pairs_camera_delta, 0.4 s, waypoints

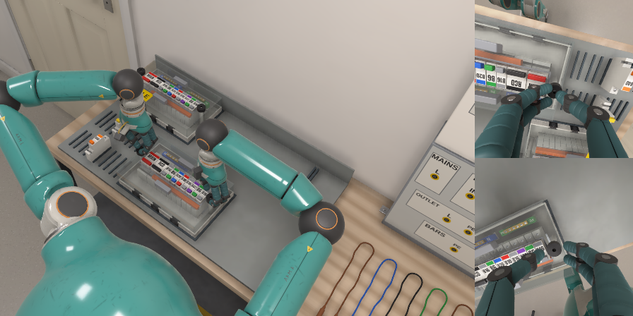R -67 90 1185, -5 60 80, 55 69 -48, 29, tips 0 -23 145, 12 23 147, -12 22 146. L -267 -34 1266, -5 59 80, -89 -39 23, 4, tips 0 11 146, 12 -11 147, -12 -9 146. Base. Camera 1126, 6 -59 -80

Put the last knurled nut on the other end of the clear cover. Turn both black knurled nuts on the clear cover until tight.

R: position x=+0 y=+0 z=+0 rotation rx=+0.0 ry=-0.2 rz=+0.1 grip=+1 thumb thumb_x=+0 thumb_y=+1 thumb_z=+0 index index_x=+0 index_y=+0 index_z=+0 middle middle_x=+0 middle_y=+0 middle_z=+0 | L: position x=-1 y=+6 z=+8 rotation rx=+0.4 ry=-6.3 rz=-8.6 grip=-1 thumb thumb_x=+0 thumb_y=+0 thumb_z=+0 index index_x=+0 index_y=+0 index_z=+0 middle middle_x=+0 middle_y=+0 middle_z=+1 | base forward=+0 left=+0 turn_left=+0.0
